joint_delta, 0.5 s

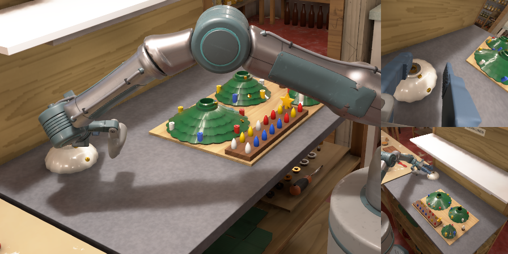R joints -47 58 66 -66 73 -59, 674 367 96, 65 -58 -48, -67 -74 -2, 66. Torso joints 163. Camera -447 890 690, 72 -53 -45, -61 -79 -6

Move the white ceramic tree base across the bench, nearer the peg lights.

R521500582241357573500
